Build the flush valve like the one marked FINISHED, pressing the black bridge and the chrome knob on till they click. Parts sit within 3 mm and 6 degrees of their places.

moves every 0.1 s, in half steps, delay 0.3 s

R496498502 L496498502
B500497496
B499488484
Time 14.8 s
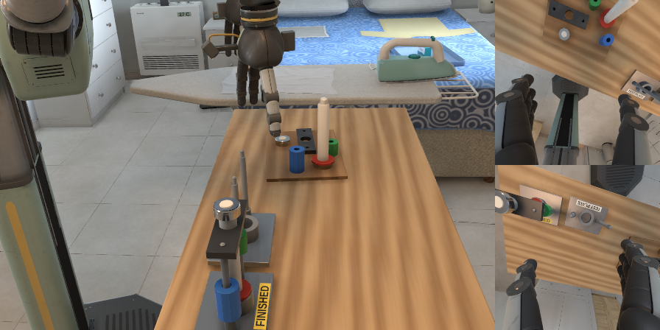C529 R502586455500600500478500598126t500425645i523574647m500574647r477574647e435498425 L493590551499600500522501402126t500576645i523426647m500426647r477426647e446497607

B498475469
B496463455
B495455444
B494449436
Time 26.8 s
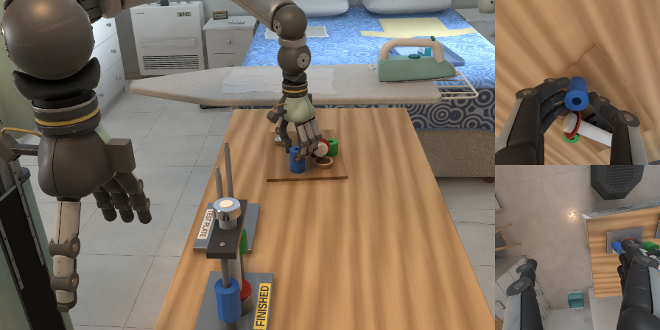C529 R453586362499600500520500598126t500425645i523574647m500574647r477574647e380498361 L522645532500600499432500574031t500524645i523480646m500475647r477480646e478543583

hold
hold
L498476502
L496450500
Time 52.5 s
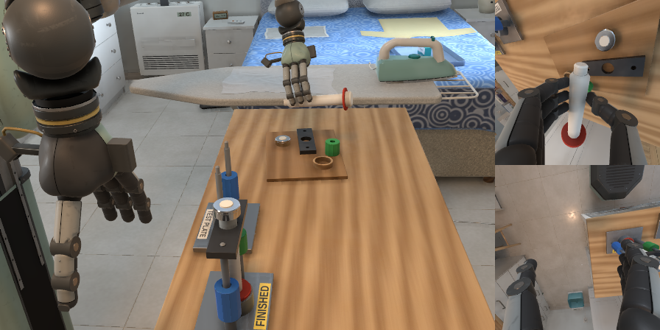C529 R453586362499600500520500598126t500425645i523574647m500574647r477574647e380498361 L530625567508584447532548581023t500521644i523481647m500481646r477481646e450546617

L493488485482474520500
L493488485482476522500
L493488485482476522500
L495490484482476522500
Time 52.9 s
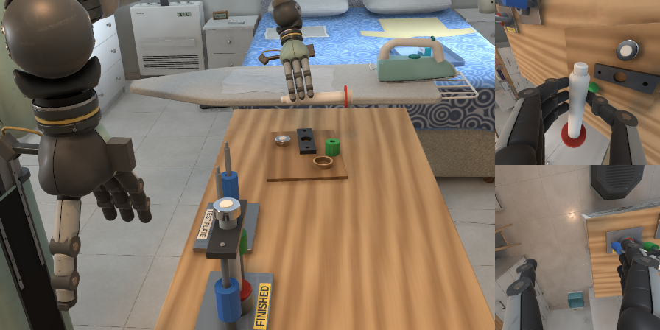C529 R453586362499600500520500598126t500425645i523574647m500574647r477574647e380498361 L529622564510577437505563577023t500521644i523481647m500481646r477481646e447549619

L493490485482476522500
L493490483482478522500
L493490483482478524500
L493492483482480524500
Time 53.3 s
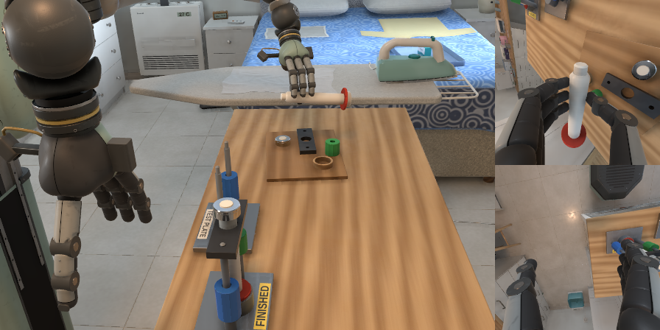C529 R453586362499600500520500598126t500425645i523574647m500574647r477574647e380498361 L528620560510570430483571568023t500521644i523481647m500481646r477481646e445550620

L493492483482480524500
L493492483482480526500
L493492483480480526500
L493492483480482528500
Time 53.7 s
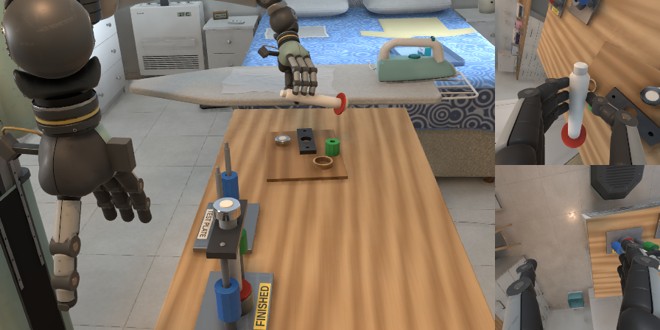C529 R453586362499600500520500598126t500425645i523574647m500574647r477574647e380498361 L527618556510562422460574554023t500521644i523481647m500481646r477481646e443552621

L493492483482484528500
L495490482482484526500
L495492482482484528500
L493492483482484528500
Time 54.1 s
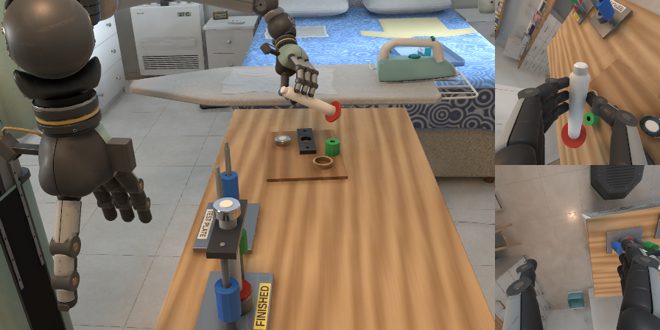C529 R453586362499600500520500598126t500425645i523574647m500574647r477574647e380498361 L526617553510553416438570536023t500521644i523481647m500481646r477481646e441555622

L493492483480486528500
L493492485480486530500
L495492482482488530500
L493492483482488530500
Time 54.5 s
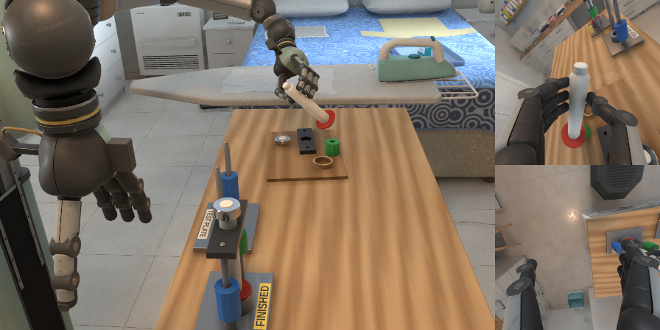C529 R453586362499600500520500598126t500425645i523574647m500574647r477574647e380498361 L525615548511544411421558519023t500521644i523481647m500481646r477481646e440557623

L492492481482488530500
L493494483481490532500
L493494483481492532500e504510496
L493496483483492532500
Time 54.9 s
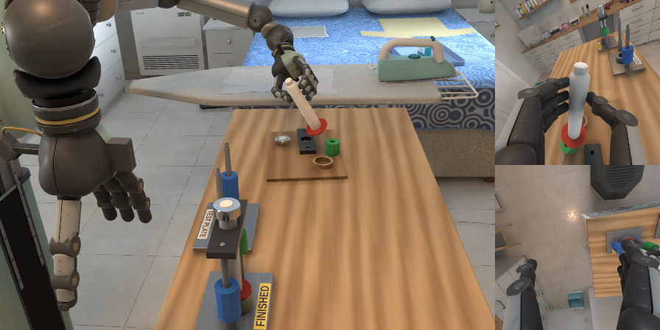C529 R453586362499600500520500598126t500425645i523574647m500574647r477574647e380498361 L524614545511534406409541504023t500521644i523481647m500481646r477481646e439559623

L492496479483492532500
L492498479482494530500
L492500479486496523500
L495510482491498515500
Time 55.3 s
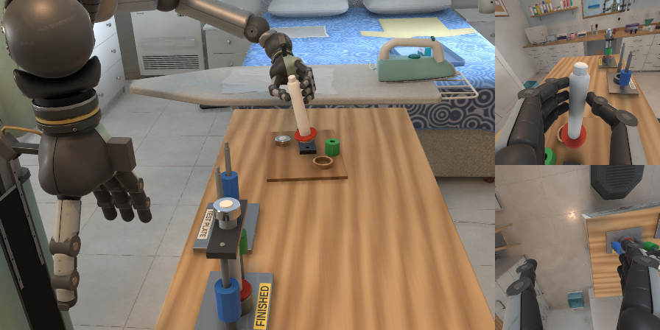C529 R453586362499600500520500598126t500425645i523574647m500574647r477574647e380498361 L523612541511523403402518493023t500521644i523481647m500481646r477481646e439561623

L495518486496498504500
L495516492i500508497m500507498
hold
hold
